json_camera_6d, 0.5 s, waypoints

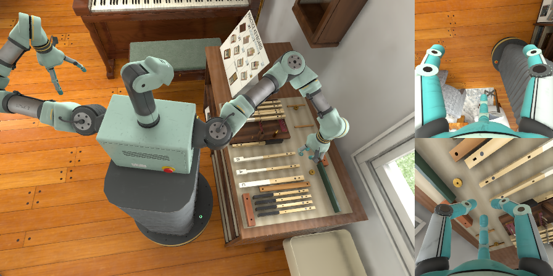R 458 69 1066, -5 47 88, -62 -71 34, 31, tips 0 -24 146, 21 12 147, -20 12 146. L -611 -262 993, -5 47 88, 83 -47 30, 142, tips 0 82 147, 71 -41 147, -71 -41 147. Base. Camera 1082, 5 -47 -88
{"right": {"position": [0.458, 0.069, 1.066], "rotation": [-0.786, 0.525, -0.326, -0.616, -0.709, 0.343], "gripper": 0.031, "thumb": [0.000, -0.024, 0.146], "index": [0.021, 0.012, 0.147], "middle": [-0.020, 0.012, 0.146]}, "left": {"position": [-0.611, -0.262, 0.993], "rotation": [-0.559, -0.743, 0.368, 0.828, -0.474, 0.300], "gripper": 0.142, "thumb": [0.000, 0.082, 0.147], "index": [0.071, -0.041, 0.147], "middle": [-0.071, -0.041, 0.147]}, "base": [0.000, 0.000, 0.000]}

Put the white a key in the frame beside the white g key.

{"right": {"position": [0.458, 0.069, 1.067], "rotation": [-0.781, 0.529, -0.333, -0.622, -0.704, 0.341], "gripper": 0.031, "thumb": [0.000, -0.023, 0.147], "index": [0.021, 0.012, 0.146], "middle": [-0.020, 0.012, 0.146]}, "left": {"position": [-0.612, -0.263, 0.993], "rotation": [-0.559, -0.742, 0.369, 0.828, -0.474, 0.300], "gripper": 0.142, "thumb": [0.000, 0.082, 0.147], "index": [0.071, -0.041, 0.147], "middle": [-0.071, -0.041, 0.147]}, "base": [0.025, 0.048, -0.107]}
